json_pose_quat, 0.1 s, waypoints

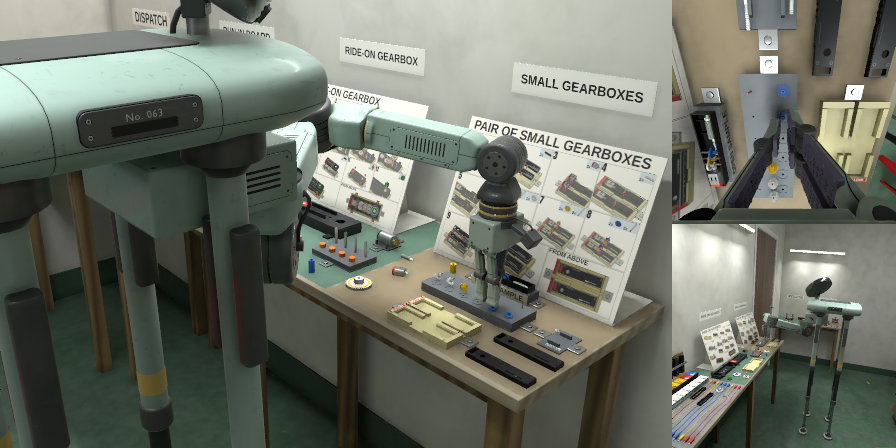R 642 -105 49, 0 0 -100, -100 1 0, 8. Base. Camera -285 -774 628, 60 71 -37, 76 -65 -1
{"arm": {"position": [0.642, -0.105, 0.049], "rotation": [0.001, 0.704, -0.710, 0.000], "gripper": 0.008}, "base": [0.000, 0.000, 0.000]}

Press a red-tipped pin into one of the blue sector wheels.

{"arm": {"position": [0.635, -0.106, 0.049], "rotation": [0.002, 0.704, -0.710, 0.000], "gripper": 0.009}, "base": [-0.001, 0.000, 0.001]}
